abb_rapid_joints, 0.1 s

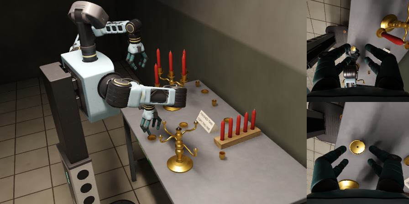R joints 71 6 -109 92 69 -71 78, 340 44 828, -1 -1 -100, 97 25 -1, 50, tips 19 -33 131, 19 33 131, -19 33 131, -19 -33 131. L joints 112 63 -94 124 107 -98 -118, 380 220 1142, 0 0 -100, 100 1 0, 32, tips 18 24 131, 19 -24 131, -19 -24 131, -19 24 131. Torso joints 772. Base. Camera -322 -1250 1828, 41 77 -50, 86 -50 -7
T_ROB_R: MoveAbsJ [70.6,6.3,-109.1,92.0,69.3,-71.0,77.7], vmax, fine, tool0;
T_ROB_R: g_MoveTo 49.9;
T_ROB_R: Set_thumb [18.9,-33.2,130.6];
T_ROB_R: Set_index [18.6,32.8,130.9];
T_ROB_R: Set_middle [-18.6,33.2,131.3];
T_ROB_R: Set_ring [-18.6,-32.5,130.8];
T_ROB_L: MoveAbsJ [112.1,63.3,-93.8,123.6,107.0,-97.8,-118.2], vmax, fine, tool0;
T_ROB_L: g_MoveTo 31.9;
T_ROB_L: Set_thumb [18.3,23.9,131.2];
T_ROB_L: Set_index [18.6,-24.3,131.2];
T_ROB_L: Set_middle [-18.6,-24.1,131.0];
T_ROB_L: Set_ring [-18.6,24.2,131.2];
Set_torso [771.7];
Set_base [0.0,0.0,0.0];

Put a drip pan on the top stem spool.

T_ROB_R: MoveAbsJ [69.6,6.2,-109.9,91.1,67.9,-69.9,77.5], vmax, fine, tool0;
T_ROB_R: Set_thumb [18.9,-33.4,130.6];
T_ROB_R: Set_index [18.6,32.7,130.9];
T_ROB_R: Set_middle [-18.6,33.1,130.5];
T_ROB_R: Set_ring [-18.6,-32.8,130.9];
T_ROB_L: MoveAbsJ [111.9,63.3,-94.0,123.3,106.8,-97.6,-118.3], vmax, fine, tool0;
T_ROB_L: g_MoveTo 32.1;
T_ROB_L: Set_thumb [18.5,24.4,130.9];
T_ROB_L: Set_index [18.6,-24.5,131.5];
T_ROB_L: Set_middle [-18.6,-24.8,131.1];
T_ROB_L: Set_ring [-18.6,24.5,130.8];
Set_base [0.2,0.1,0.0];
